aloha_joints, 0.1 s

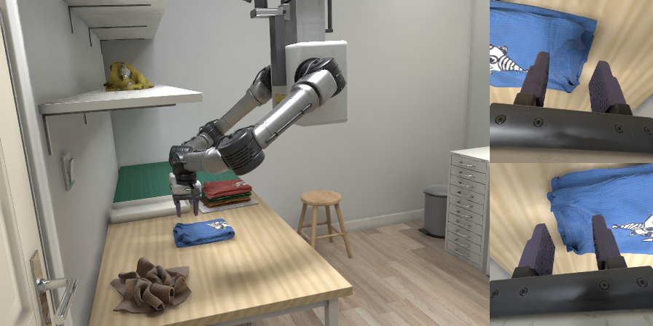R joints 47 24 -73 95 48 -89 -25, 481 -78 123, 7 0 -100, -100 0 -7, 45. L joints 60 23 -91 93 58 -78 -17, 483 58 122, 7 -1 -100, 100 -1 7, 47. Torso joints 467. Base. Camera 606 1391 576, -24 -95 -22, -96 26 -6
[1.054, 0.406, -1.584, 1.623, 1.015, -1.362, -0.302, 0.50, 0.826, 0.424, -1.266, 1.656, 0.842, -1.548, -0.443, 0.48, 0.467, 0.000, 0.000, 0.000]

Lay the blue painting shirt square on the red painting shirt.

[1.045, 0.434, -1.595, 1.737, 0.970, -1.399, -0.217, 0.50, 0.799, 0.459, -1.273, 1.771, 0.812, -1.574, -0.376, 0.51, 0.467, 0.000, 0.000, 0.000]
